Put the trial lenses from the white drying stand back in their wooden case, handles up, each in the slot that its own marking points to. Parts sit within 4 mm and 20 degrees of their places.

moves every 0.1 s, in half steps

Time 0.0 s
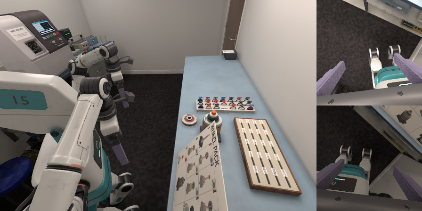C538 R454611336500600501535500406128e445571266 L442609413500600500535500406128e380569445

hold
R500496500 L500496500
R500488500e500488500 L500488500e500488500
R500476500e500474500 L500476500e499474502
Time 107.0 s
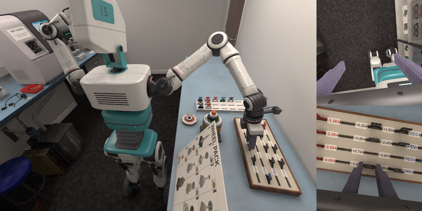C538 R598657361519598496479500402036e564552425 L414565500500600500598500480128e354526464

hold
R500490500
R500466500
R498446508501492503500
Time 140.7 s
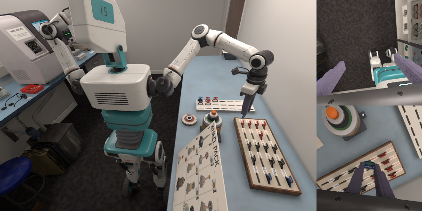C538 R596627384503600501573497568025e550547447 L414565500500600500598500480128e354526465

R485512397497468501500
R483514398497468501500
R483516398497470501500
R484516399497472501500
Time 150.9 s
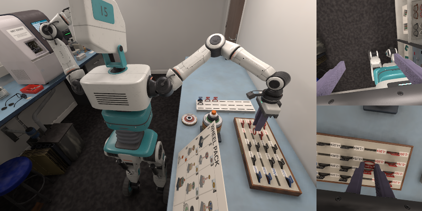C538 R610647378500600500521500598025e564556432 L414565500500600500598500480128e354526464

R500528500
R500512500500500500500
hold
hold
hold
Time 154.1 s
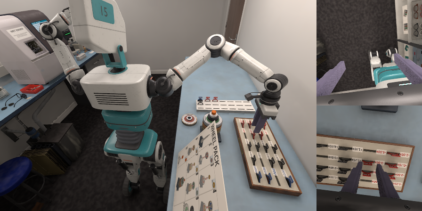C538 R610647379500600500527500596036e564556433 L414565500500600500598500480128e354526464

R473442547500538504500
R466456566500544504500
R463468582500548504500
R462478588498550504500
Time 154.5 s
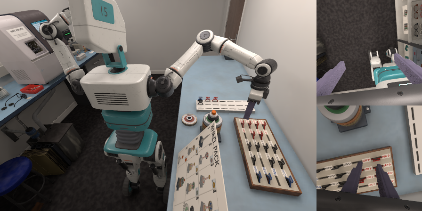C538 R602637395498600500558501581036e555554447 L414565500500600500598500480128e354526464

R464486592497552501500
R469492596497552501500
R473498596497550501500
R475506597496550500500
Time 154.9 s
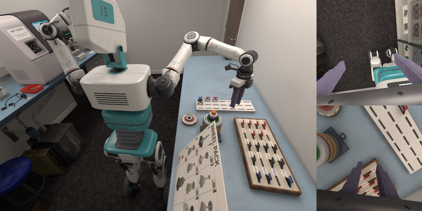C538 R595636416498600498585503552036e542558465 L414565500500600500598500480128e354526464

R478512596496548500500
R478518596497546501500
R480518597498544499500
R482518598501542498500
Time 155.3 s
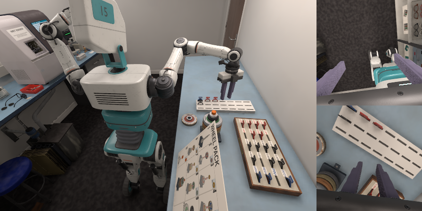C538 R590640438498600495598503520036e528567477 L414565500500600500598500480128e354526464

R482516598503540499500
R484516597504538497500
R488524585504532497500
R492534567505526498500
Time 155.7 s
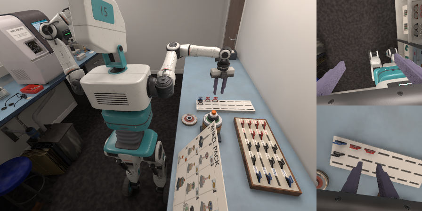C538 R587645457499600497600501493036e517574483 L414565500500600500598500480128e354526464

R496540545505520498500
R498540523504514497500e491512505
R500530509504508497500e496508503
Re502506501
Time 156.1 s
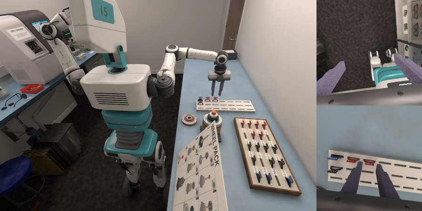C538 R587652462500600500599500484036e515577485 L414565500500600500598500480128e354526464

R500502500
hold
hold
R500510500
R500526500
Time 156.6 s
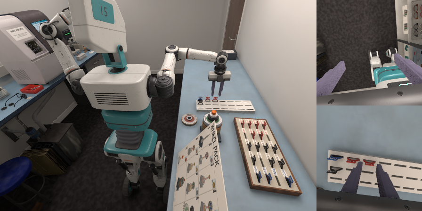C538 R587653462500600500599500484036e515578485 L414565500500600500598500480128e354526465

R500534500
R500526500500502500464
R501516498
R500506500500500500500
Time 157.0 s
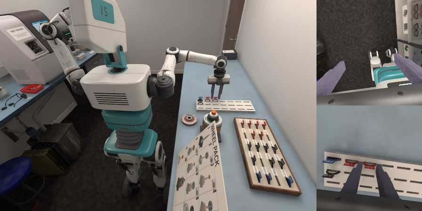C538 R587658462500600500599500483026e515581485 L414565500500600500598500480128e354526465

hold
hold
R500486500
R500462500
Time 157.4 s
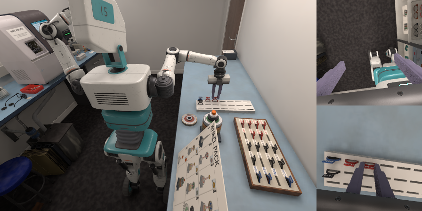C538 R587657462500600500599500483025e515581485 L414565500500600500598500480128e354526464

R501438498500496500500
R502424496500490500500
R505422480500480500500
R509426458498468499500e513448482
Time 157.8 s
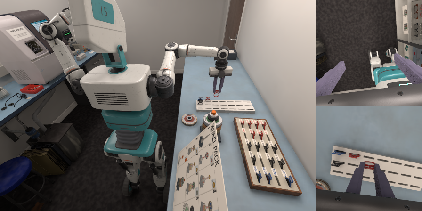C538 R587642460501600500600499492025e515573483 L414565500500600500598500480128e354526464

R516438435499460497500
R521454419501456498500
R524466409499452497500
R528476405497450496500
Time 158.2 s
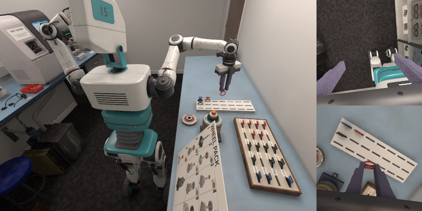C538 R592631443502600501597498526025e523562477 L414565500500600500598500480128e354526464

R528484405497448496500
R527492402500448496500
R526500401499448497500
R524506400497450496500
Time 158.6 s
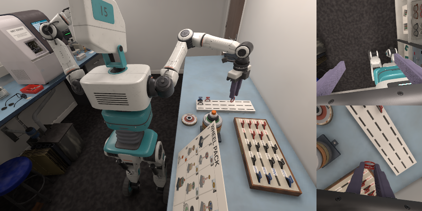C538 R598629422503600503579496561025e536554466 L414565500500600500598500480128e354526465

R521510401497452496500e550470438
R517514401496452498500
R510518401497454501500
R506520401496458503500
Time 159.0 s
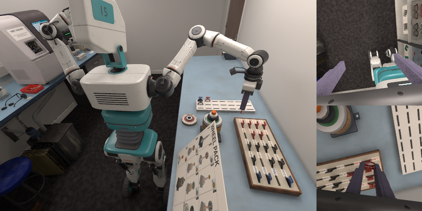C538 R601632400503600503552496585025e548548451 L414565500500600500598500480128e354526465

R503528406496460503500
R503540415495464502500
R502550436496470500500
R501556465497478501500
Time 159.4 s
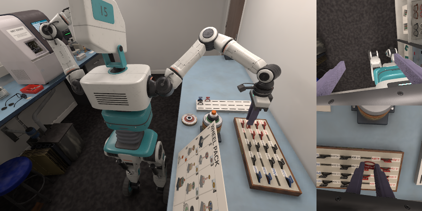C538 R602640381500600501527499596025e558549437 L414565500500600500598500480128e354526464

R500552487497486501500
R499544497
R500528500
R500510500
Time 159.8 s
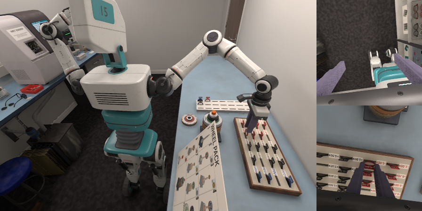C538 R602650379500600500520500598025e561552435 L414565500500600500598500480128e354526464

hold
hold
hold
R500502500
R502506501
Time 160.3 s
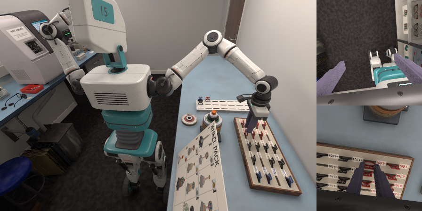C538 R602650380500600500521500598025e561552435 L414565500500600500598500480128e354526464

R502510501
R500510500
R500510500
R500510500
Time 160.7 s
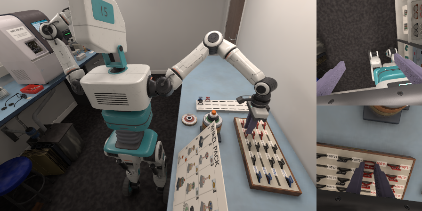C538 R602653380500600500521500598025e561553434 L414565500500600500598500480128e354526464

R500512500
R500512500
R500510500
R500510500
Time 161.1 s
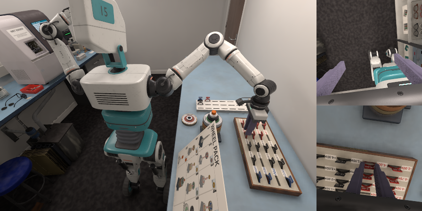C538 R602655380500600500521500598025e562554434 L414565500500600500598500480128e354526464

R500512500
R500512500
hold
hold
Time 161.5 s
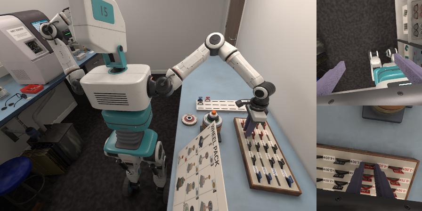C538 R602657380500600500521500598025e563554433 L414565500500600500598500480128e354526464

hold
R500500500500500500511
hold
hold
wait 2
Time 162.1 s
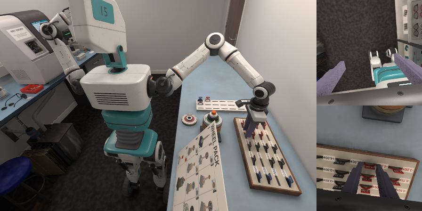C538 R602657380500600500521500598036e563554433 L414565500500600500598500480128e354526464

hold
R500488500
R500462500
R495444515501502503500
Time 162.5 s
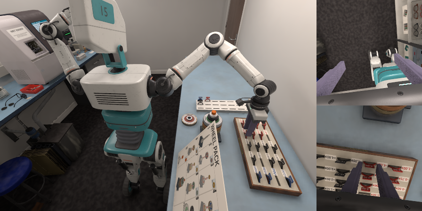C538 R602653380500600500521500598036e562553434 L414565500500600500598500480128e354526464

R484442543503502508500
R471458568503504512480
R464482589504504515500
R459498598505502518500
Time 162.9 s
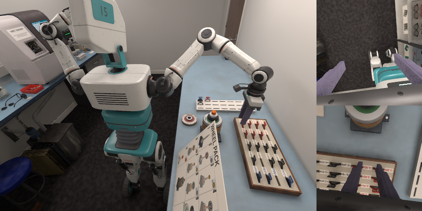C538 R596644394492600502523500597028e554550444 L414565500500600500598500480128e354526464

R457500597505502518500
R453498597503502517500
R449496595504502515500
R446496594504500515500
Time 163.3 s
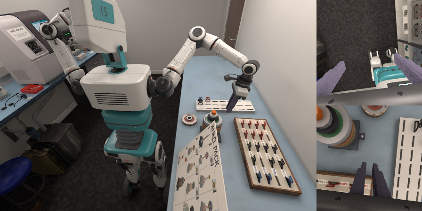C538 R586644415480598504525501597016e545550456 L414565500500600500598500480128e354526464

R443498590504498515500
R441500589505498513500
R441500589505496513500e449494531
R441500589505494513500
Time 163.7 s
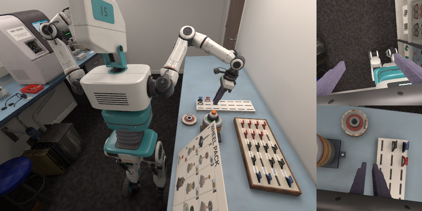C538 R573644435470595506522501597016e533550466 L414565500500600500598500480128e354526464

R442498587506494512500
R447504581504496511500
R456518568503496508500
R469530550503496508500
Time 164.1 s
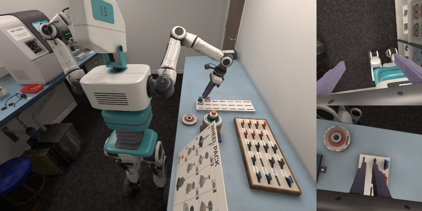C538 R561646453463593506518501598016e522551472 L414565500500600500598500480128e354526464

R484538528504498506500
R494532513503498504500
R498516504
hold
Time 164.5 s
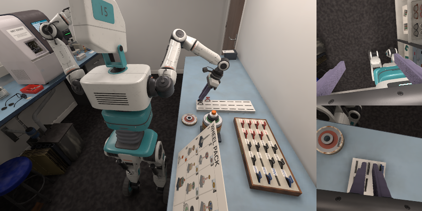C538 R559652457460591506516500599016e523554473 L414565500500600500598500480128e354526464

hold
hold
R500518500
R500534500
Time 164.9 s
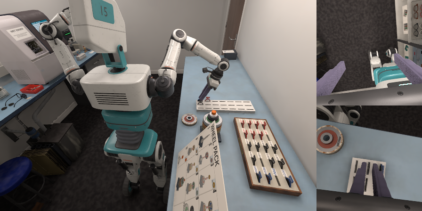C538 R559653457460591507517500599016e524555474 L414565500500600500598500480128e354526464

R500532500
R502522501500500500484
R500512500
hold
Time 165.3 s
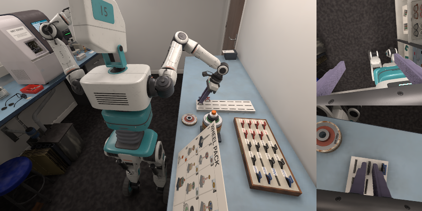C538 R559659457460591507517500599016e526558474 L414565500500600500598500480128e354526464

hold
hold
hold
R500496500
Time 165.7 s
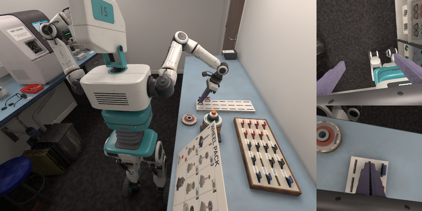C538 R559659457460591507517500599002e525558474 L414565500500600500598500480128e354526464

R500474500
R501448498500498500500
R503424493501494498500
R511412483501490498500e483454476
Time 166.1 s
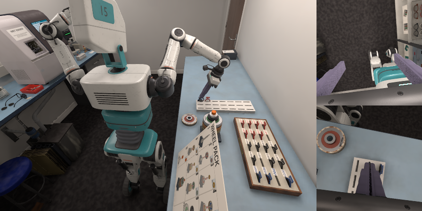C538 R560645456461592506514499599002e522553473 L414565500500600500598500480128e354526464

R527422458501482498500e507458468
R544440432501476498500
R554460417502472496500
R557474410502470496500
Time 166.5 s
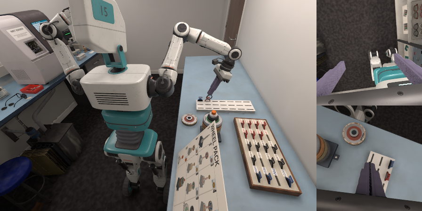C538 R570633440462593500495497600002e527545465 L414565500500600500598500480128e354526464

R555482404500468496500
R554486402497468496500
R552492401497466496500
R549496399497464496500
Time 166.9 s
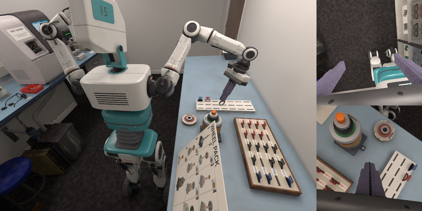C538 R581631419465593491470498595002e539543456 L414565500500600500598500480128e354526465

R545500397495462497500
R542502396493460497500e533496458
R540506395493458497500
R538508394495458497500
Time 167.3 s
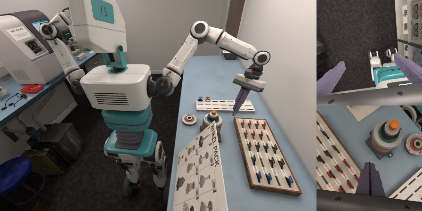C538 R591631395472593478442502581002e547543446 L414565500500600500598500480128e354526465

R533510391494458499500
R530512392494458499500
R528510391496458500500
R524508391497460501500
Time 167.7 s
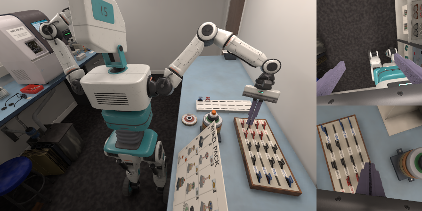C538 R597634371480592467419503559002e553543435 L414565500500600500598500480128e354526465

R522508391497460501500
R521510392497460501500
R518520398498464504500e525516448
R515530405498466504500e533532460
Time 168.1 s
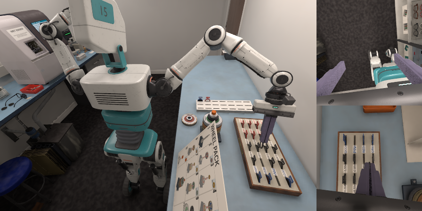C538 R601637348487592462406501533002e559544421 L414565500500600500598500480128e354526465

R511544432499472502500e529534476
R508552461497480501500e525534490
R503550484497490501500e519528498
R502540496e512520497
